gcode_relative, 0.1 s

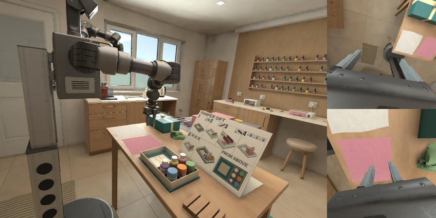R 482 -97 127, 0 3 -100, 100 8 0, 40. L 428 428 467, 0 0 -100, 0 -100 0, 110. Base. Camera -50 -936 466, 59 78 -22, 80 -59 8

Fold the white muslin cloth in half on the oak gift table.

T1 G91 G1 X3.5 Y19.2 Z-2.5 A-0.2 B0.0 C-0.8 S39.3
